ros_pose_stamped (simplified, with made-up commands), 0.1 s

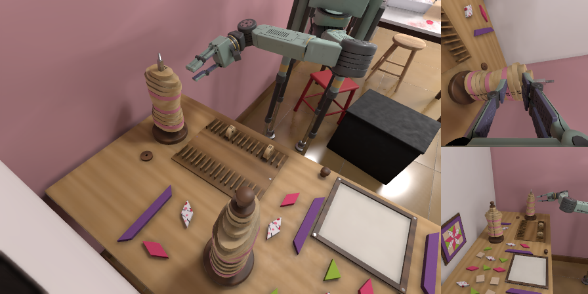R 695 -339 248, 88 -37 -28, 17 -31 94, 28. Base. Camera 1310 16 695, -61 -24 -76, -43 90 6
pose: {position: {x: 0.6954, y: -0.3393, z: 0.2483}, orientation: {x: 0.711, y: 0.366, z: 0.385, w: 0.461}}
gripper: {position: 0.0284}
base: {forward: 0.0000, left: 0.0000, turn_left: 0.000}

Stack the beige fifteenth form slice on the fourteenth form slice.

pose: {position: {x: 0.6947, y: -0.2914, z: 0.2253}, orientation: {x: 0.802, y: 0.298, z: 0.331, w: 0.398}}
base: {forward: 0.0002, left: 0.0000, turn_left: 0.000}
